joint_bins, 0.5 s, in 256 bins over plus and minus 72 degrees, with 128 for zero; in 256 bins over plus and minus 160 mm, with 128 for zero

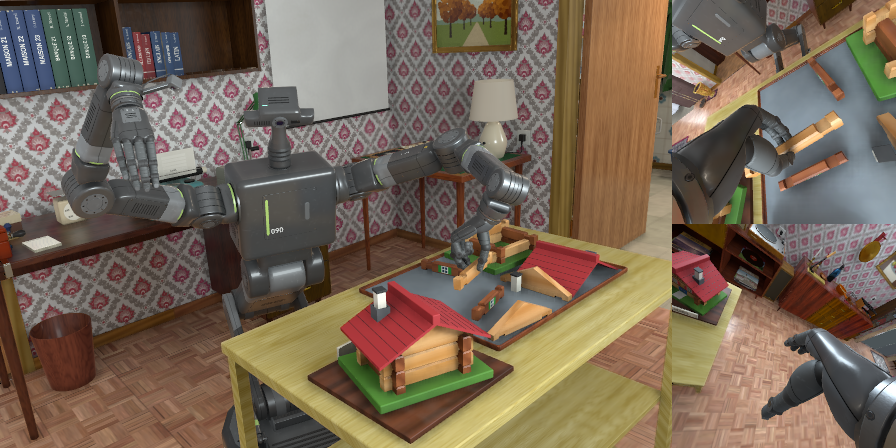R joints 140 60 -66 87 -91 115 -153, 432 -374 1208, 0 0 -100, 100 0 0, 96, tips 15 -12 123, 21 106 124, 4 106 125, -13 107 122, -28 104 102. L joints -54 143 54 61 140 -104 -132, 533 314 904, 9 5 -99, 85 52 10, 13, tips 15 -32 124, 23 -60 125, 6 -60 125, -10 -41 58, -21 -40 53. Torso joints 163. Base. Camera 1613 -444 1445, -89 34 -31, 38 92 -7

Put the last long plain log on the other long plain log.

128 128 128 128 128 128 128 255 128 128 128 128 128 128 128 128 128 128 128 128 128 128 128 139 114 125 136 133 134 156 0 128 128 128 128 128 128 128 128 128 128 127 127 128 127 127 128 128 128 128
